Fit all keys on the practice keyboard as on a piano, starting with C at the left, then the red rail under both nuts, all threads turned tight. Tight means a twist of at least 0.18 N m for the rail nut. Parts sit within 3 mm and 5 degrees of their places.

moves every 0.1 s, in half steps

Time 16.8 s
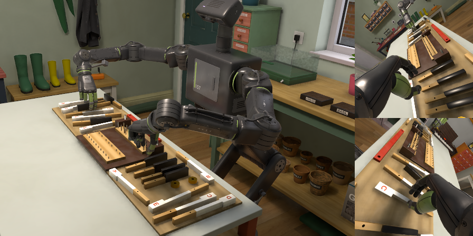C523 R411657639500600499540499408015t515532625i523562625m506562625r490540566l478539560e448615717 L481641514489598516561519423030t515476624i523431625m506431625r490460566l479461560e566614504

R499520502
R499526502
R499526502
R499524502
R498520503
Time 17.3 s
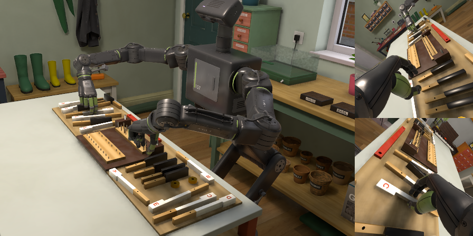C523 R411663639501600499540499408015t515532625i523562625m506562625r490540566l478539560e448617717 L481641514489598516561519423030t515476624i523431625m506431625r490460566l479461560e566614504

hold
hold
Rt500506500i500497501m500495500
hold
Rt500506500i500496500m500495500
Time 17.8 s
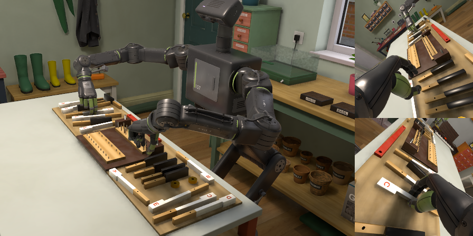C523 R411663639501600499540499408010t515535625i523560626m506559626r490540566l478539560e448617717 L481641514489598516561519423030t515476624i523431625m506431625r490460566l479461560e566614504

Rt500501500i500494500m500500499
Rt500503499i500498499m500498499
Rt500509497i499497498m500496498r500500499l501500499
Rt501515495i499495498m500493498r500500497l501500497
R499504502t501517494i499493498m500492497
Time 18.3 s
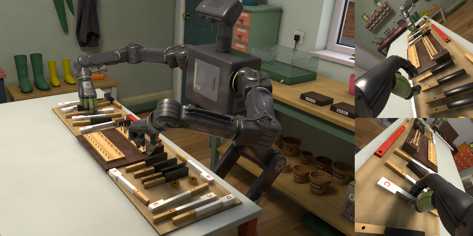C523 R411664639501600499540499408007t515536625i524559626m507558626r490540564l479539558e448617717 L481641514489598516561519423030t515476624i523431625m506431625r490460566l479461560e566614504

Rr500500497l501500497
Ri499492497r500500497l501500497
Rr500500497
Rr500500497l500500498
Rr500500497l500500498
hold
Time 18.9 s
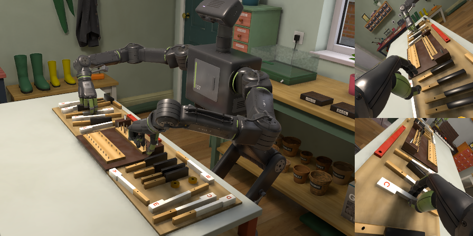C523 R411664639501600499540499408007t515536625i524558625m507558626r490540560l479539554e448617717 L481641514489598516561519423030t515476624i523431625m506431625r490460566l479461560e566614504

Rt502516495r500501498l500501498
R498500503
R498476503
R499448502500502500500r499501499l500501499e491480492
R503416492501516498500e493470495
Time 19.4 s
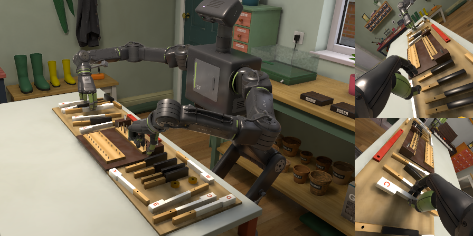C523 R411656639501600499538499407007t516536625i524558625m507558626r490541557l479541551e448615717 L481641514489598516561519423030t515476624i523431625m506431625r490460566l479461560e566614504

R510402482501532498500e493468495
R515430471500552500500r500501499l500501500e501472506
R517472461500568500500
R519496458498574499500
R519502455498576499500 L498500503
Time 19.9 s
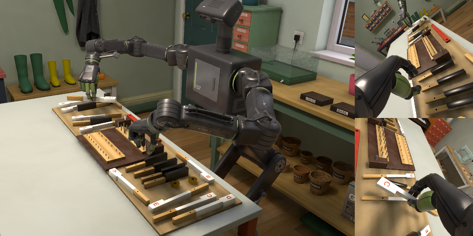C523 R416643629501600500483500401007t516536625i524558625m507558626r490542556l478542551e451610722 L481641514489598516561519423030t515476624i523431625m506431625r490460566l479461560e566615504

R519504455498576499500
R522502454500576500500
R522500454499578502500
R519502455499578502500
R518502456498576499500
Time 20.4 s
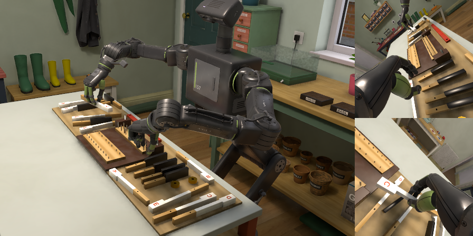C523 R422643616500600501423500436007t516536625i524558625m507558626r490542556l478542551e446610714 L481641514489598516561519423030t515476624i523431625m506431625r490460566l479461560e566614504

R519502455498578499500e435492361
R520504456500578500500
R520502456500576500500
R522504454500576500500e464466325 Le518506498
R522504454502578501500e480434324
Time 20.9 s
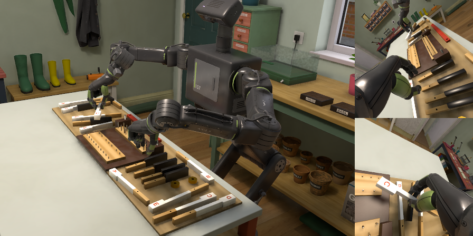C523 R427643604500600500400500494007t516536625i524558625m507558626r490542556l478542551e435608686 L481641514489598516561519423030t515476624i523431625m506431625r490460566l479461560e566614504

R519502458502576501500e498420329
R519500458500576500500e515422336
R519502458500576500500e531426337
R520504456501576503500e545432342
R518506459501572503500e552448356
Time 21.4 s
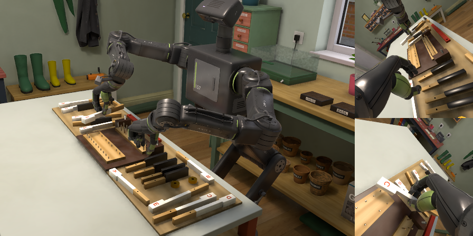C523 R432643592498600503421497561007t516536625i524558625m507558626r490542556l478542551e438589655 L481641514489598516561519423030t515476624i523431625m506431625r490460566l479461560e566614504

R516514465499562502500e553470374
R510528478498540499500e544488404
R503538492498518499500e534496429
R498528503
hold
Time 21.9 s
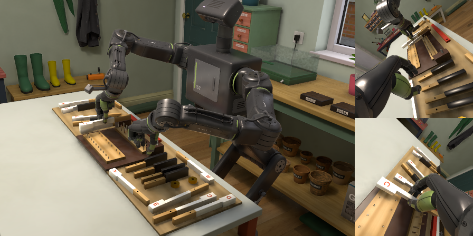C523 R435649586499600504445496583007t516536625i524558625m507558626r490542556l478542551e443585642 L481641514489598516561519423030t515476624i523431625m506431625r490460566l479461560e566614504

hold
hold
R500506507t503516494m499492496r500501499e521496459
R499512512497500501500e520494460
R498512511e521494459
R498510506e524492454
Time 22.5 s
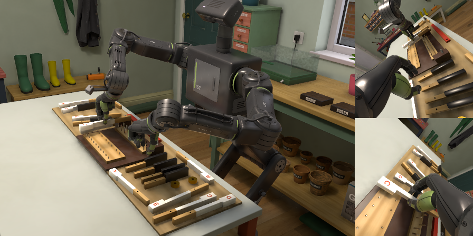C523 R435651587499600502445497583007t516536625i524558626m507558625r490543556l478542551e443584643 L481641514489598516561519423030t515476624i523431625m506431625r490460566l479461560e566614504

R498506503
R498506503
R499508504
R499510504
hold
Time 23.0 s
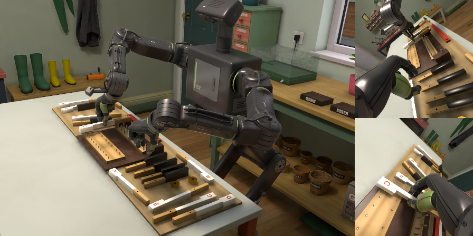C523 R435652587499600502445497583007t516536625i524558625m507558625r490543556l478542551e443584642 L481641514489598516561519423030t515476624i523431625m506431625r490460566l479461560e566614504

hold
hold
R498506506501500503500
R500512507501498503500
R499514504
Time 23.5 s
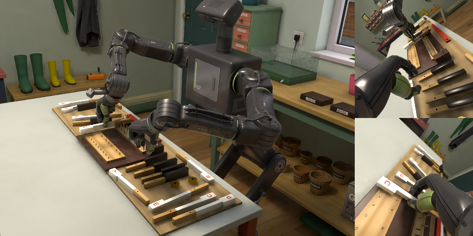C523 R435654587498600503444496583007t517536625i524558626m507558625r490543556l478542551e443584642 L481641514489598516561519423030t515476624i523431625m506431625r490460566l479461560e566614504

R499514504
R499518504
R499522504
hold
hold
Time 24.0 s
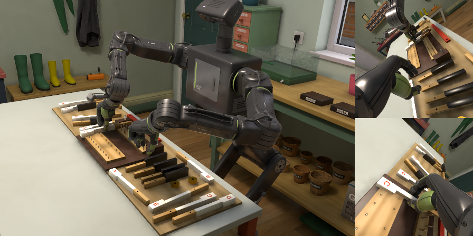C523 R435658587498600503444497583007t516536625i524558625m507558625r490543556l478542551e443586641 L481641514489598516561519423030t515476624i523431625m506431625r490460566l479461560e566614504

R498504506
hold
hold
Rt501508498i499496499m500497499
Rt499500500i500500501m500499500
Rt500498500i500502500m500502500
R498504506500498500500t500497500i500504500m500504500
hold
Ri500502500m500502500
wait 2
R498500503
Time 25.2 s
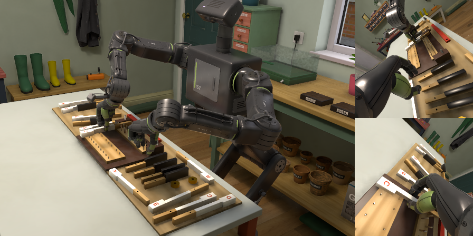C523 R435658587498600503443497582015t516532625i524562626m507562625r490543556l478542551e443586641 L481641514489598516561519423030t515476624i523431625m506431625r490460566l479461560e566614504

R498498503
R498484503
R499458504
R493444517500488500500t500498500i500502500m500502500r500499504l501498502e521460483
R481442538499464502500r500499503l500499503e520432514
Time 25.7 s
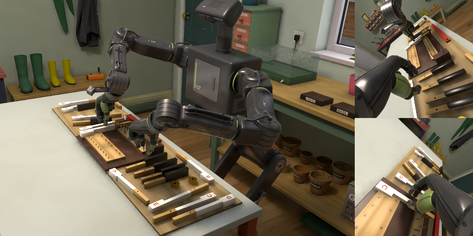C523 R434650588498600502440497580016t516531625i524562626m507562625r490542556l478541552e443581644 L481641514489598516561519423030t515476624i523431625m506431625r490460566l479461560e566614504

R469458559501442503500t499498500r500498506l500498506e510436546
R460480572502430501500r500499504l500500504e499458569
R457498577502426501500i499500500l500500502e489490587
R455500576502424501500r500500502l501500502
R457500577502424501500t500502500i500498500m499499500r500500502l500500502
